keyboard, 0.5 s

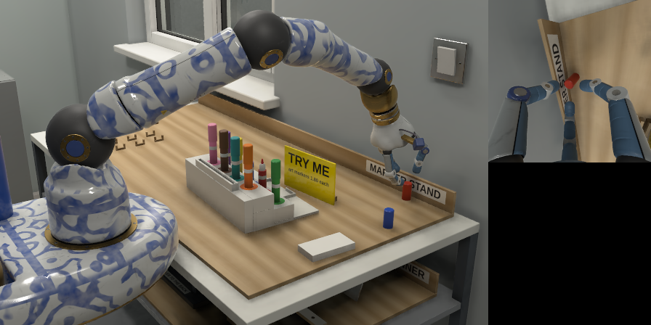R 344 531 1272, 36 91 21, -93 34 11, 37, tips 0 -26 146, 23 13 147, -23 13 146. Base. Camera 612, -1 37 93, 100 2 0

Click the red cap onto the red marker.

> d1 f7 e1
